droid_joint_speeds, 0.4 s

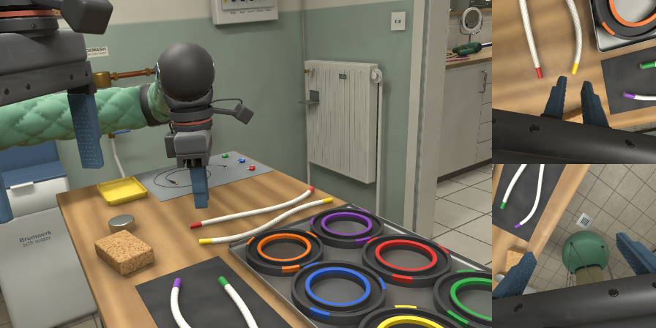R joints 91 27 -63 111 -79 115 -94, 641 -13 246, 0 0 -100, 0 -100 0, 110. L joints 79 61 -66 122 92 -105 -104, 642 304 88, 0 0 -100, 28 -96 0, 21. Torso joints 515. Camera 906 -298 363, -27 91 -32, 96 26 -8

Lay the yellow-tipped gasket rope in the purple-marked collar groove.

[0.00, 0.00, 0.00, 0.00, 0.00, 0.00, 0.00, 0.00, -0.13, 0.03, -0.12, 0.04, -0.17, 0.17, -0.05, 0.81, 0.003]
